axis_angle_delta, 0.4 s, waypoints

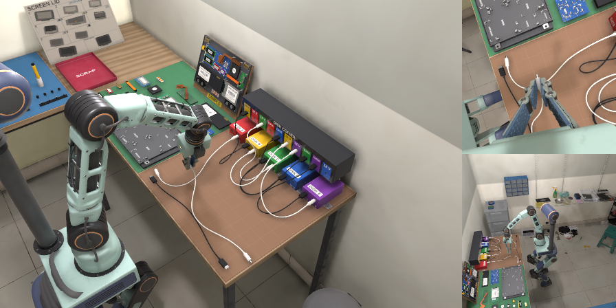R 433 125 89, 3 35 -94, 100 -9 0, 10. Base. Camera -32 -771 1082, 42 59 -69, 80 -59 -1

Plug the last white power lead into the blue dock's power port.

position: 6.8 -9.2 2.1; rotation: -0.01 -0.01 -1.00 27.0; gripper: 0.0
base: 0.0 0.0 0.0
